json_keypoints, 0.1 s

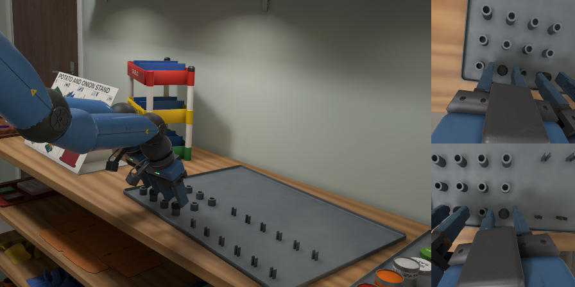R 706 -38 51, 43 6 -90, 14 -99 0, 40. L 714 72 51, 43 -3 -90, -6 -100 0, 40. Base. Camera -20 -934 527, 67 70 -27, 73 -68 6
{"right": {"points": [654.5, -45.6, 158.7, 702.0, -8.3, 50.7, 710.4, -68.0, 50.6]}, "left": {"points": [661.9, 75.5, 158.8, 711.9, 41.5, 50.8, 715.8, 101.9, 50.5]}, "base": [0.0, 0.0, 0.000]}

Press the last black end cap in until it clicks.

{"right": {"points": [657.2, -45.5, 151.6, 704.6, -8.6, 43.4, 713.5, -68.2, 43.8]}, "left": {"points": [663.9, 75.4, 151.4, 714.1, 41.2, 43.6, 718.0, 101.5, 43.3]}, "base": [-0.1, -0.1, 0.000]}
